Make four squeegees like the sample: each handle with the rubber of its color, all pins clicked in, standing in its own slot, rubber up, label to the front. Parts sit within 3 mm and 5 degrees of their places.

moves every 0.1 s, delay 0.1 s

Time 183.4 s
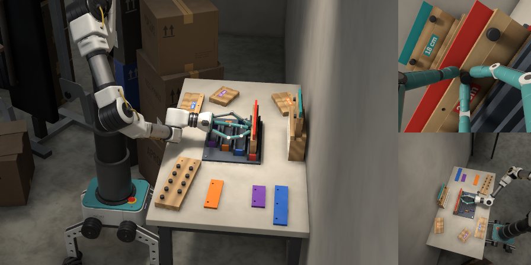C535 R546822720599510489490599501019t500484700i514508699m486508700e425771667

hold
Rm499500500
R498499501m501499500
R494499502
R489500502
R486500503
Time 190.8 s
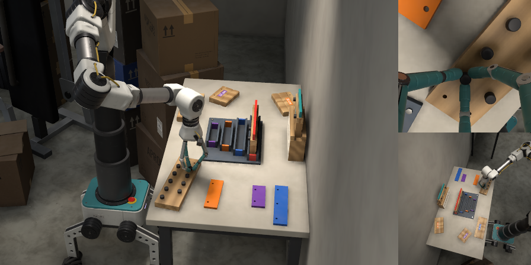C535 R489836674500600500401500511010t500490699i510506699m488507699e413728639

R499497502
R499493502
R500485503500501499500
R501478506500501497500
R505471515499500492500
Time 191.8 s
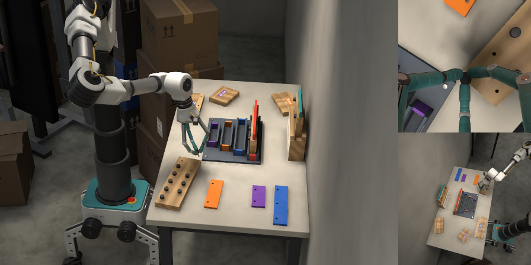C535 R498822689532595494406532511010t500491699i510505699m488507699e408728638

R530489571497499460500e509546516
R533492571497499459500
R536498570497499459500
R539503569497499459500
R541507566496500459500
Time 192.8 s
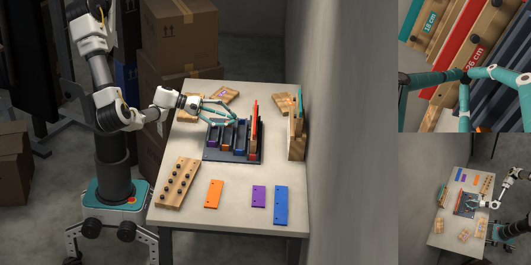C535 R535819736597521487479598502010t500491699i509506699m488507699e425774671

R522507507499499488500i482493492
R515505502499499493500
hold
R503500501i483492493m519491492
hold
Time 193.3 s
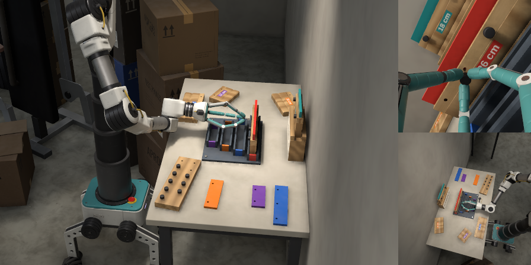C535 R541821737599510488490599501010t500491699i509506699m487507699e428777676

hold
hold
R502499500501500500500
R505499499
R506499499
R506499499
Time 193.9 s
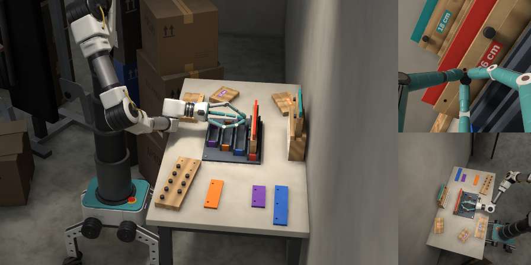C535 R542821737599510488490599501010t500491699i509506699m488507699e429776676

R507499500
R508499500
R510499500
R510499499t499511497i482493493m520491492
R508499500
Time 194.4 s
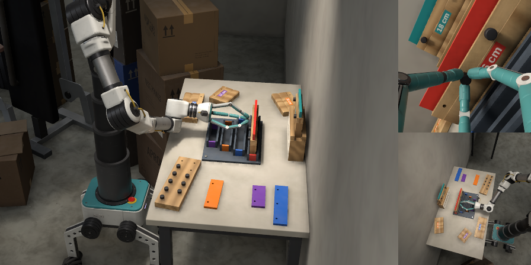C535 R545821736599510488490599501010t500491699i509506699m488507699e430776677

hold
hold
hold
hold
Rt500505498i491496497m510495496
Rt500501500i500500501m500500501
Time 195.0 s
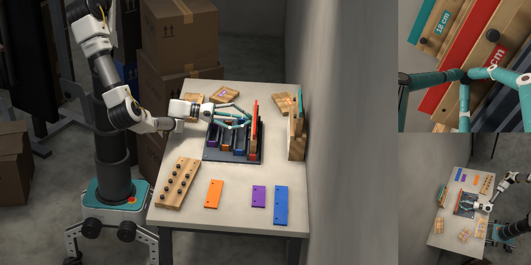C535 R548821736599510488490599501010t500491699i509506699m488507699e431776678

Rt500499500i501500500m499500500
Rt500498500i501501500m499501500
Rt500498500i501501499m499501499
Rt500497500i502501500m498501500
Rt500492500i505503500m495503500
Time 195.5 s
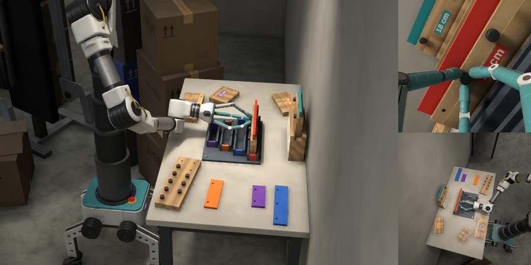C535 R548821736599510488490599501015t500489699i511508699m485509699e431776678

Ri505502500m496502500
Rm498501500
Rm502499500
R496499501m502499500
R492500502
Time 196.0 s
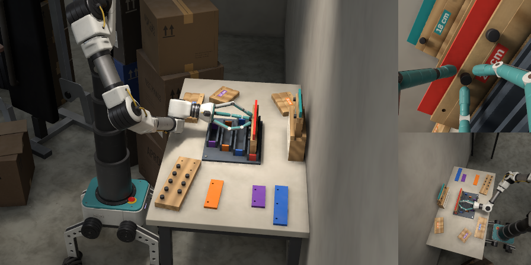C535 R548821736599510488490599501026t500481699i516510699m483510699e431776678

R488500503
R485500504
R488498508
R493494514
R500493516
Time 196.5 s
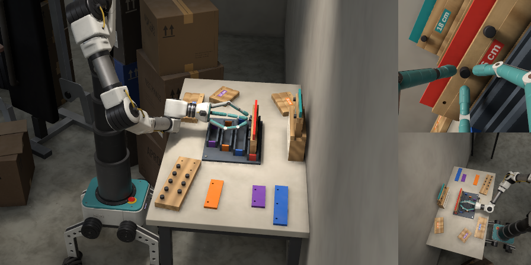C535 R543822738599510488490599501026t500481699i517510699m483510699e429777677

R504494512
R507496506
R510496502
R513496500e509496500
R516497499e511495500
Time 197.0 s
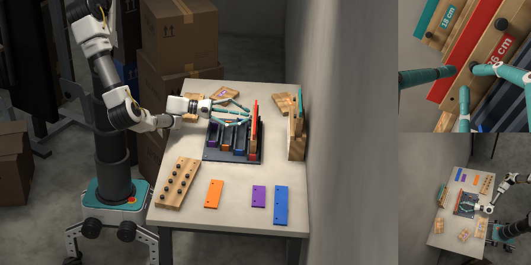C535 R546820741599510488490599502025t500481699i516510699m483510699e431778680

R516497499
R515498499
R515497500i502501503
Ri502502504
R512497501500499499500i503502505
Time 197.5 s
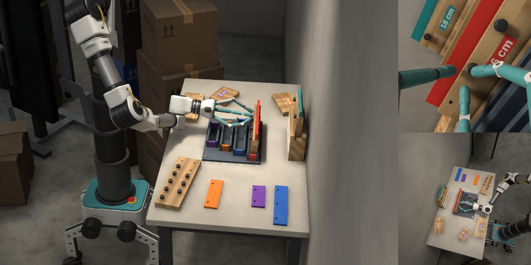C535 R549820740599511488489599501024t500481699i515508696m483510699e433777680

Ri504503506
hold
Ri504503507
Ri505504506
R511498501i505504507
R508498501
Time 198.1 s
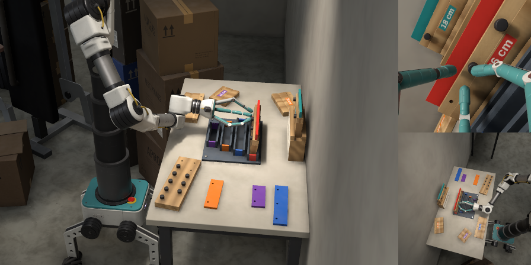C535 R548820740599511488489599501024t500481699i515508698m483510699e433777681

R501496502500499500500i506505506
R493495501501499503500i506505505
R481491498502499510500i506505504
R469487493502499519500
R460483484503499530500i499500498e482473457
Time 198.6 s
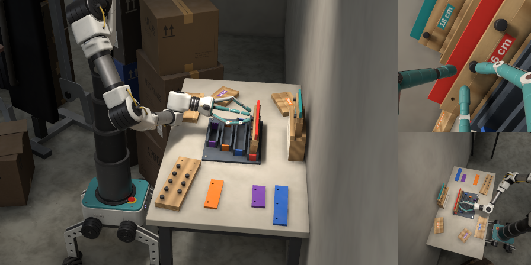C535 R545819740598518488483598503029t500481699i521513704m483510699e432777678

R457482476504500539500i496497496e488462452
R460484469505499545500i496497496
R462489466505499548500i498498498
R464491465505499548500
R465493465505499548500
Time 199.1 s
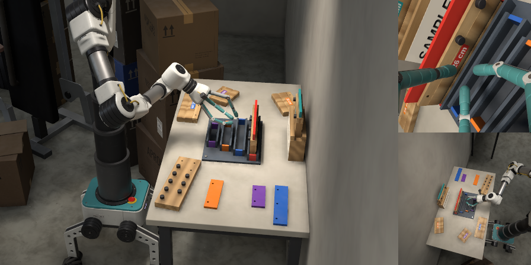C535 R529816728574567491433574509026t500481699i517510700m483510699e427762660

R466494463505499548500e511458478
R466494461505499548500e512464484
R462494458505500544500
R459494455505500537500
R454497450503500526500
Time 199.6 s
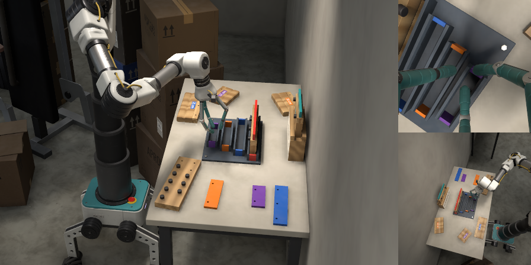C535 R509817710515599498402515511026t500481699i517510700m483510699e431742649

R450502446502500516500
R447509444
R446517445
R450523449
R456526455
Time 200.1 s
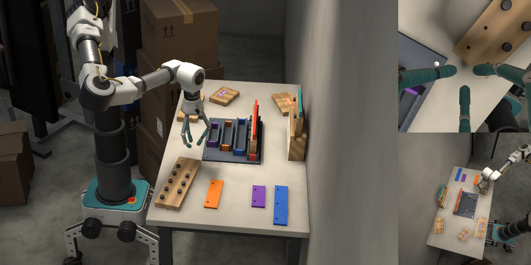C535 R489821690501600501401501511026t500481699i517510700m483510699e416733641

R466522466500500501500
R476516477
R486509487
R493504494
hold
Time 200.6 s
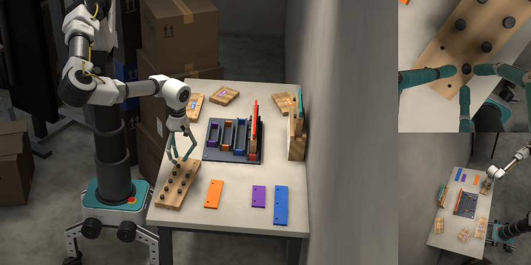C535 R478828678500600501401500511026t500481699i517510700m483510699e402724636

hold
hold
R499503501
R499507501499500500500
R499513501
R499516501
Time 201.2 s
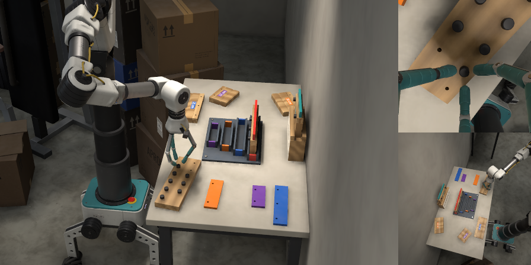C535 R477831678500600500401500511026t500481699i517510700m483510699e402725637

R499515501
R499511501
R499506502
hold
hold
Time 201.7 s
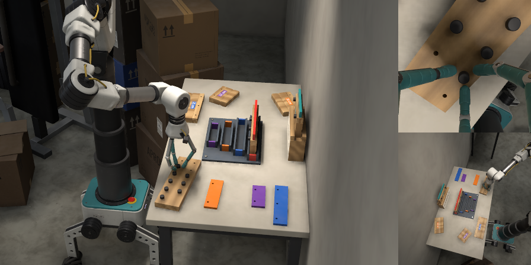C535 R477836678500600500401500511026t500481699i517510700m483510699e403728637

hold
Rt500502500i497498500m502498500
Rt500505500i495497500m504497500
hold
Rt500505500i495497500m504498500
Rt500505500i495497500m504498500
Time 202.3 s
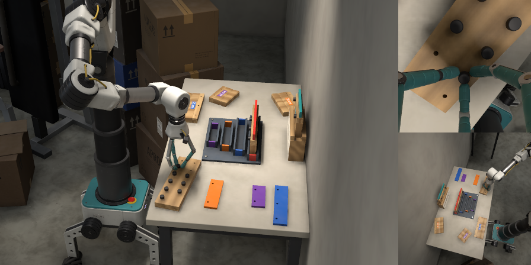C535 R477836678500600500401500511016t500486699i512507700m487507699e403728637

Ri495497500m504498500
Rt500502499i496498498m503498498
Rt500507497i490494495m510494496
Rt500512495i484491492m516491493
Rt500513495i483490493m518490493
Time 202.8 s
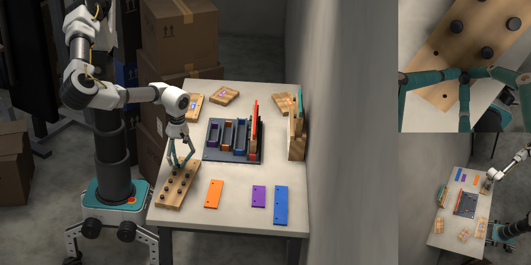C535 R477836678500600500401500511011t500488699i509506699m489506699e403728637

hold
R499497501
R500493501
R501485503499501499500
R502477507499501497500
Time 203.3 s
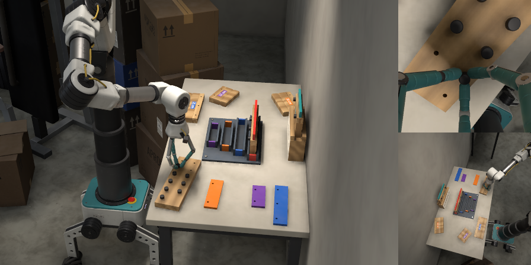C535 R477835678500600500401500511010t500489698i509506699m489506699e403727637

R507471517499500492500
R513469528499500487500
R520473544498500480500
R526478556497500474500
R531483566497499470500
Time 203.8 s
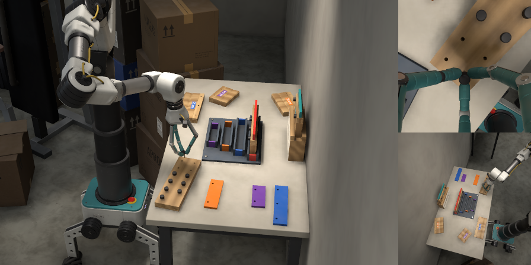C535 R484824687516599497402516512010t500489698i509506699m489506699e402726637

R534485571497499467500
R536487572497500466500
R537490571497500465500
R540494570497500465500e518568540
R542498568497500465500e519567547
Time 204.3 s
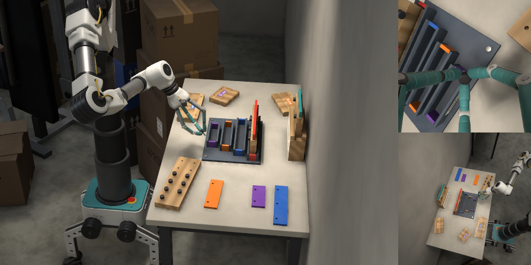C535 R501819714557582493419558509010t500489698i509506699m489506699e408746645

R545502568497500465500
R546505567496499465500
R546506566496499466500
R546507564496499467500
R545508555497499469500
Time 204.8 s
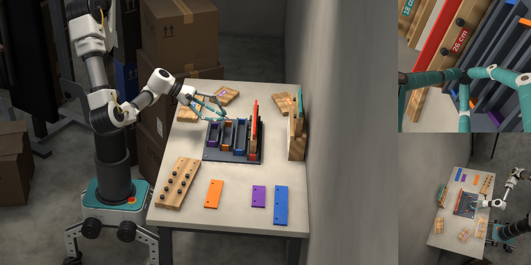C535 R523818740588546489454589505010t500489698i509506699m489506699e417774667

R543509545497499472500e526524550
R538509529498499478500
R532509517498499484500
R524507507499499489500
R516505502
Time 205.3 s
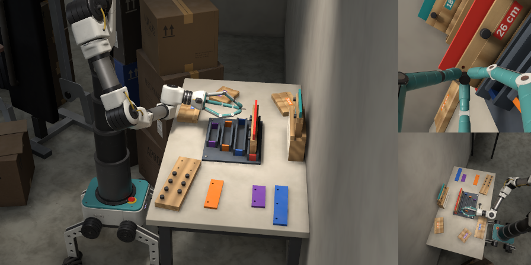C535 R541820754598513488487599501010t500489698i509506699m489506699e428785689

R509502500
R503501501500499499500
hold
R499499501
hold
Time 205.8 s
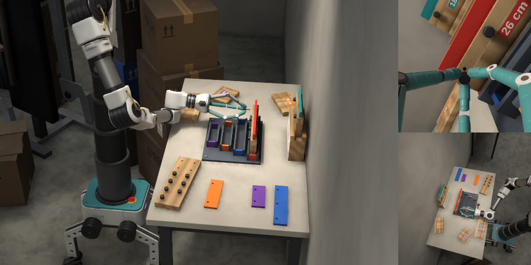C535 R543821754599510489490599501010t500489698i509506699m489506699e430785690

hold
R502499500
R505499500t500511496i483491493m518490492
R507499500500501499500
R507498500
R507499500
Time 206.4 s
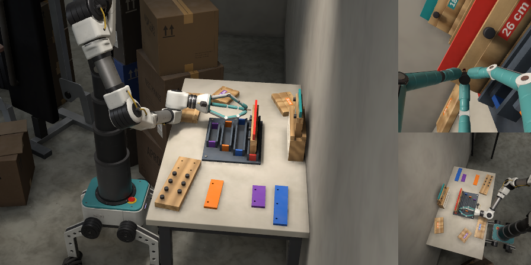C535 R545821754599510488490600501010t500489698i509506699m489506699e431784690

R508499499
R510500499
R511499500
R508499500
hold
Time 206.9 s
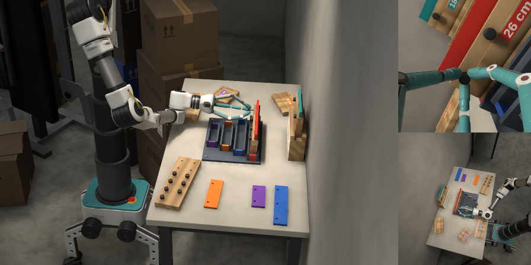C535 R549821753599509488491600501010t500489698i509506699m489506699e432784691

hold
hold
Rt500508498i487493495m514492495
Rt500503499i496498498m505497498
Rt500499500i501500500m499500500
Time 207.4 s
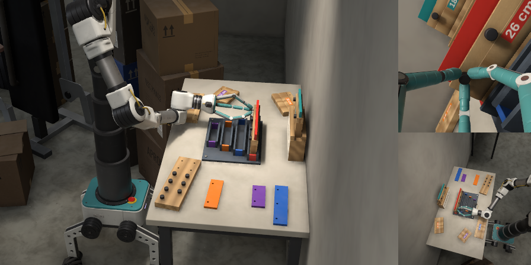C535 R550821753599509488491600501010t500489699i509506699m489506699e433784692

Rt500499500i501501500m499501500
Rt500498500i501501500m499501500
Rt500498500i502501500m498501500
Rt500495500i505503500m496502500
Ri505502500
